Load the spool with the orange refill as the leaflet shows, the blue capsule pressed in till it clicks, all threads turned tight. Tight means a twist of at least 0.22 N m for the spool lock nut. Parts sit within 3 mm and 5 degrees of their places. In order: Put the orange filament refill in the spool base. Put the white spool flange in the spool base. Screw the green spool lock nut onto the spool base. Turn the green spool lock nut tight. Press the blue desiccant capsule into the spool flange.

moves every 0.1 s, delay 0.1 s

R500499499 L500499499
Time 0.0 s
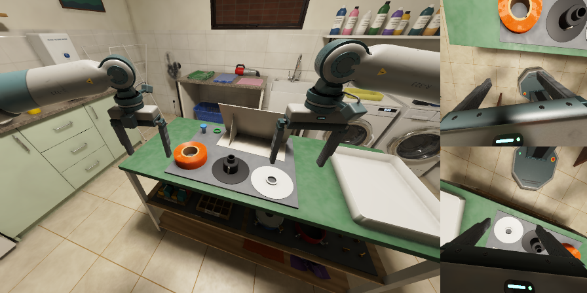C539 R558582332500600500400500507128e635527300 L438590349500600500600500494128e366534305

B501503497
B504510489
B509520479
B514529469
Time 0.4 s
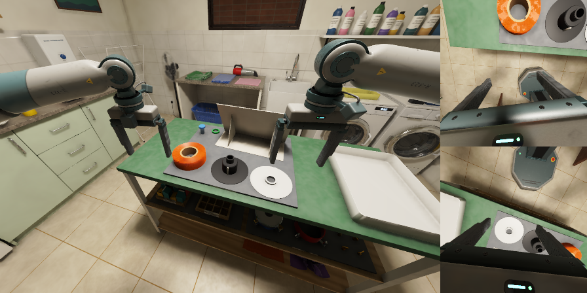C539 R557582332500600500400500507128e634528301 L437590349500600500600500494128e365534306

B518538459
B522545451
B525551445
B527555440
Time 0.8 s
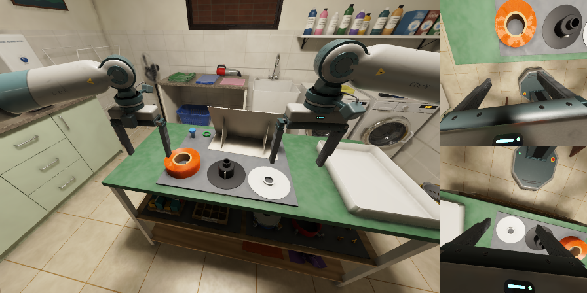C539 R558582332500600500400500507128e636528302 L438590349500600500600500494128e367534301

B529558436
B530559434
B530559435
R501500499 B528557437
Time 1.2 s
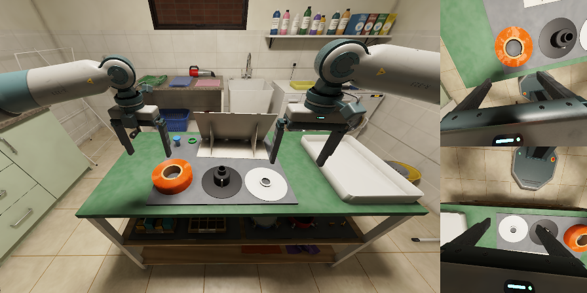C539 R558582332500600500400500507128e636528300 L438590349500600500600500494128e366534305

B526553441
B524548447
B521542454
B516535462
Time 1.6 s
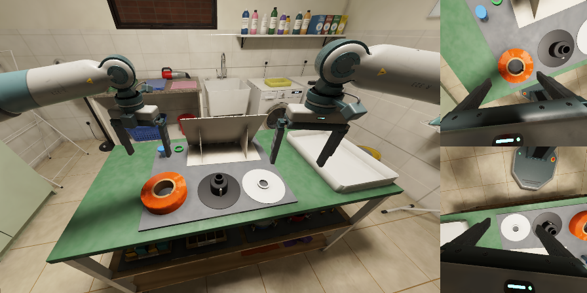C539 R558582331500600500400500507128e636528300 L438590349500600500600500494128e367534305

B512526471
L502498497 B508517481
hold
hold
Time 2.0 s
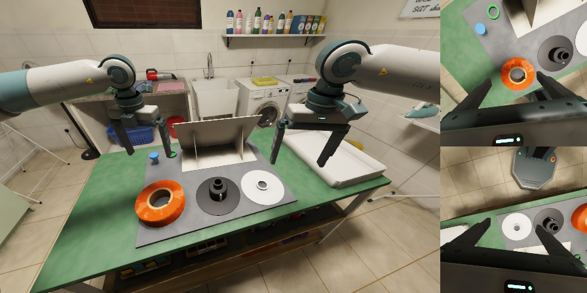C539 R558582331500600500400500507128e637527299 L438590348500600500600500494128e367534304

hold
hold
hold
hold
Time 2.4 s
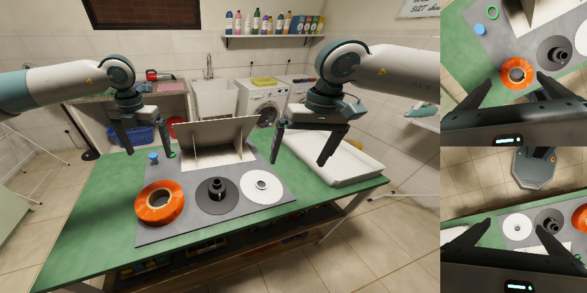C539 R558582332500600500400500507128e635528300 L438590349500600500600500494128e366534305

hold
hold
hold
R500499500500501500500 L500500498
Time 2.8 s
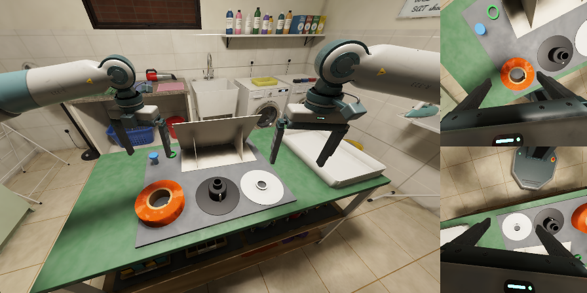C539 R558582331500600500400500507128e635528300 L438590349500600500600500494128e366534305

R499498502500503500500 L499502498500500500488
R495496508499507500500 L496509496
R491494515499514501500 L493518493500500500474
R485490526498523502500 L488532489
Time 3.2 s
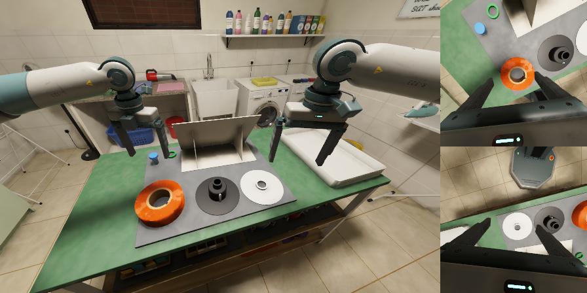C539 R556581335500600499401500517128e633527302 L436594347500600500600500494097e364536304

R479487535497532503500 L483545485500500500484
R474483544497539503500e467487522 L478557481e477529482
R470482550497544504500e463485523 L475564478500500500495e476531477
R469480553497546504500e461485522 L475564477e477529477
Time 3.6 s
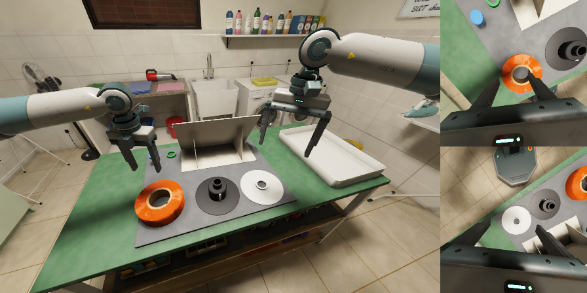C539 R548576348495600495415498553128e624523308 L430611342500600500600500494076e358545298

R468480555498547505500e460487522 L478557479
R468481556499548506500e460488520 L484544484
R469484556500548506500 L489530488
R470487557501548506500 L494517493
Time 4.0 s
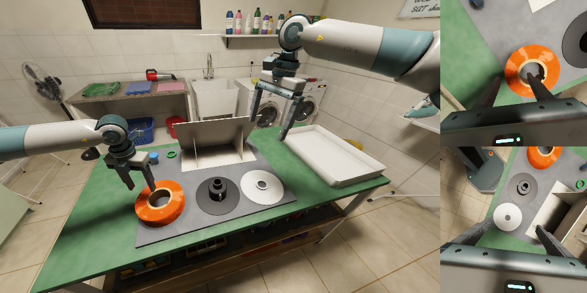C539 R535569369486599498464497593128e610518315 L424629336500600500600500494076e353552291

R470490558502548506500 L497508496
R470493559503548506500
R470494559504548505500
R471496558504548505500
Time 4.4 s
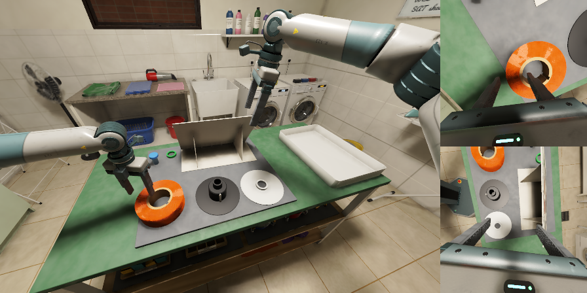C539 R524567389482598509519495598128e595516320 L423630336500600500600500494076e352554290

R472496558505547505500
R474497555506545504500
R477497550506541503500
R482497540505533502500
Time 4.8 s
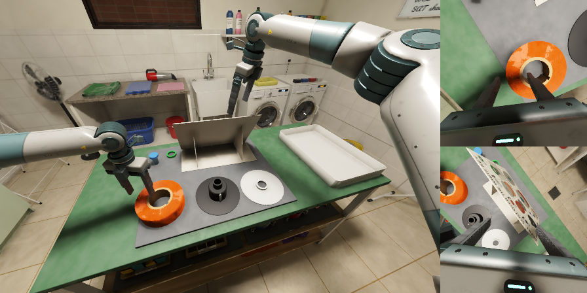C539 R516567405485597520561493579128e577516324 L423630336500600500600500494076e352553290

R487498530504525501500
R493498519503516501500
R497499510502509500500
hold
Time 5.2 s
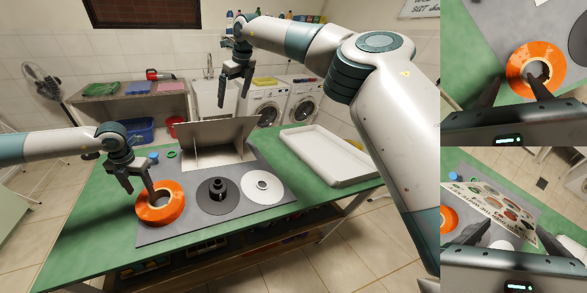C539 R512566414490596526578492562128e566517326 L423630335500600500600500494076e352553290

R501499500501501500500
hold
hold
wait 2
R501499497
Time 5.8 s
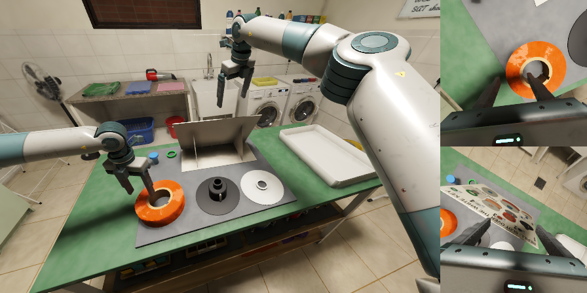C539 R512566414490596527579491561128e566517326 L423630336500600500600500494076e352553290

R502499496 L502498498
R502498496
hold
L501498498
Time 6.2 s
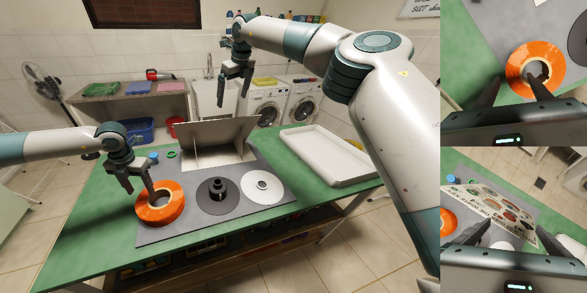C539 R512566414490596527579491561128e567516326 L423630335500600500600500494076e352553290

hold
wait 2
R502499497 L501501499
R504500494500499500489 L501504499
R510501487499498500500e512496499 L502509498
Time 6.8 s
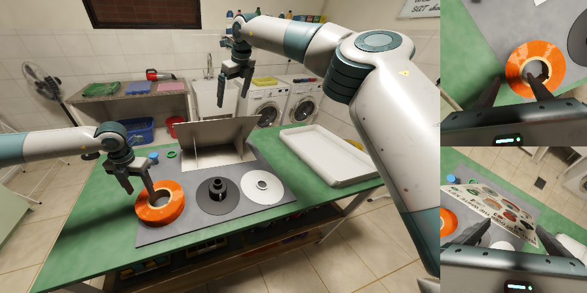C539 R513566413490596527578491561117e567516325 L423630335500600500600500494076e352554290

R516503478497495499481 L502513498501500500500
R526505464494492498500 L502514498
R534509452492489497484 L502514498
R539517445491487496500 L501511499
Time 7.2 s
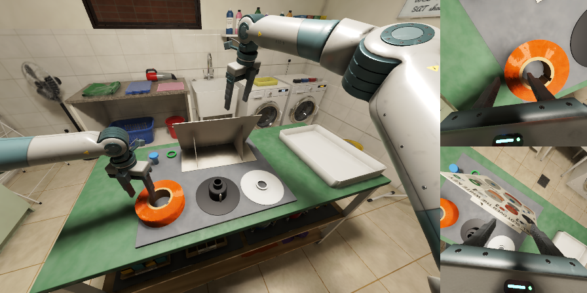C539 R522569401490598520572493569082e580513323 L424636335500600500600500494076e352556290

R540526443491485496494 L501507499
R537539447492484496500
R532552452493484496500 L501501499500500500460
R526563459494484496500e537526496 L501500499500500500460
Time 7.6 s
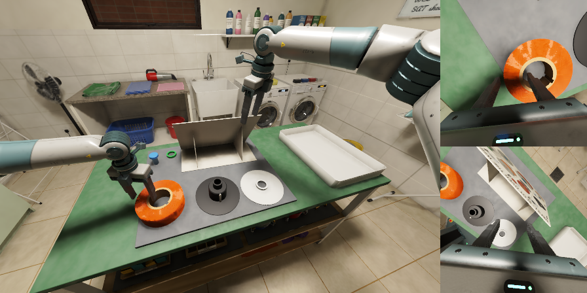C539 R532580387492599511560495580076e599516319 L424637335500600500600500494058e352557291

R523571464495484497500e531530499 L501500499500500500460
R521574467495484497500 L500500499500500500490
R521576467496484497500 L500500499500500500490
R521576468496484497500 L500500499500500500490
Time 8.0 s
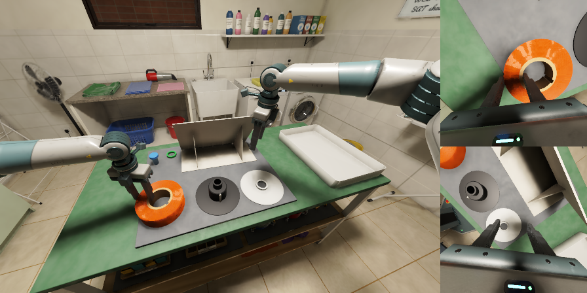C539 R540605375495600505543498590076e609527319 L424638335500600500600500494052e352557291

R520574468497485497500
R518570470497486497500
R517564473498487497500e512532500
R514552478498489498500e508525500
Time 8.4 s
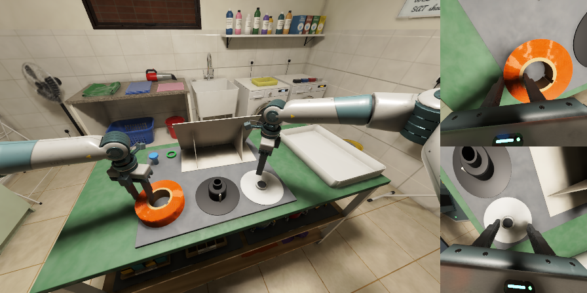C539 R547632365499600501525499597076e615539319 L423637335500600500600500494052e352557291

R511539483499492498500
R507524489499495499500
R503512494
hold
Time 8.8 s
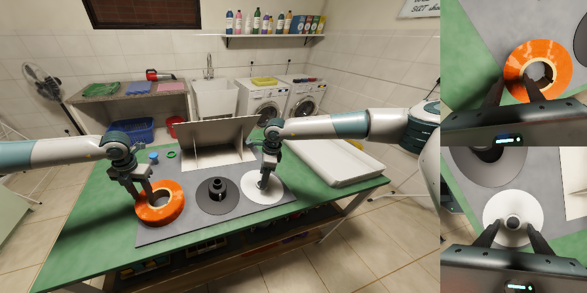C539 R549640362500600500520500598076e617544319 L423637335500600500600500494052e352557291

R501501498
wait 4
R500499500
hold
R499499500
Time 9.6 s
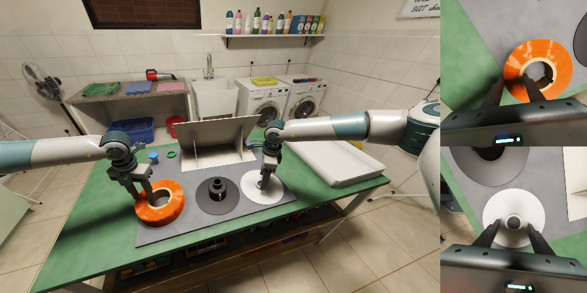C539 R549640362500600500520500598076e617544319 L423637335500600500600500494052e352557291

hold
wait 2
L501498499500501500500
L501496499
L501489499500502500500
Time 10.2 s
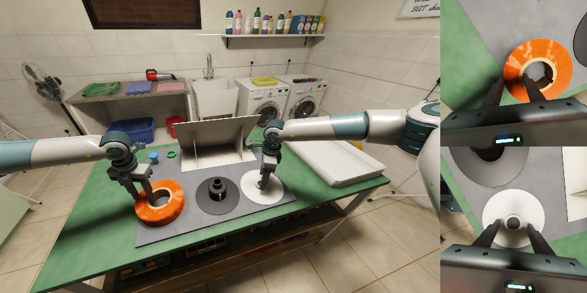C539 R549640362500600500520500598076e617544319 L423637335500600500600500494052e352557291

L503480500500504500500
L509466502500506500500
L517454505500509498500
L529445509500512498500e515476520
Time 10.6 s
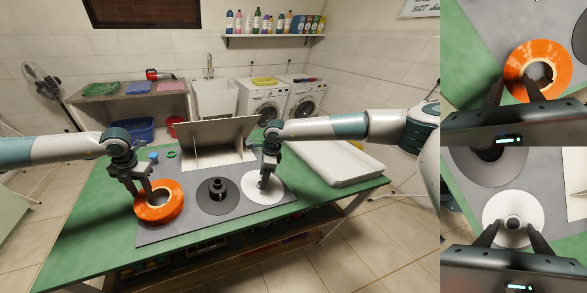C539 R549640361500600500520500598076e617544318 L425629336498600500599502487052e354553293

L541446514500515498500e528473533
L556453520501518498500e538474543
L567462524500520498500e550477551
L575472527500522498500e559482554
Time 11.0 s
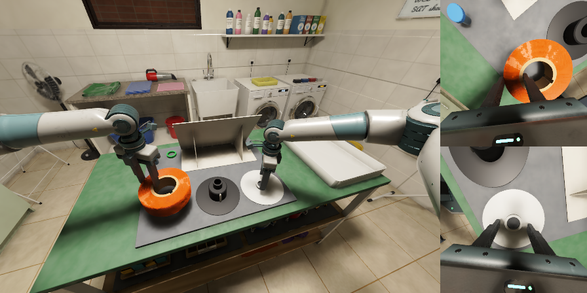C539 R549641362500600500520500598076e617544319 L438615341498600500596502471052e366545307

L579480529500522498500e565487553
L579488528500522498500e568493549
L577494527500521498500e568497543
L569499524500519498500e562502535
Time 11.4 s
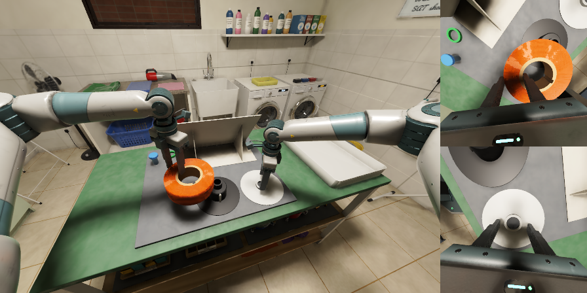C539 R549641361500600500520500598076e617544318 L464610352498600500585502447052e388541324

L559503520500516498500e553505527
L543504515500512498500e540508519
L528504509499508498500e526507512
L515502504e513506506
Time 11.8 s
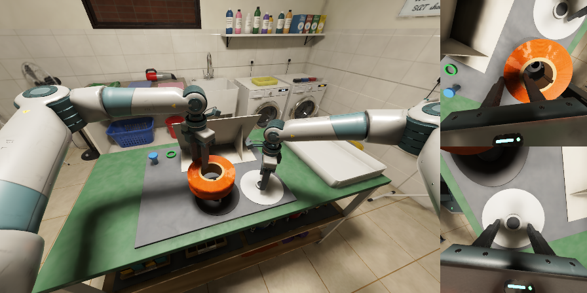C539 R549641361500600500520500598076e617544318 L483612360498600501573502432052e404542332

L506500501e506505503
L502499499e501504501
L500497499498500498500e499503500
L500497499498500497500e499502500
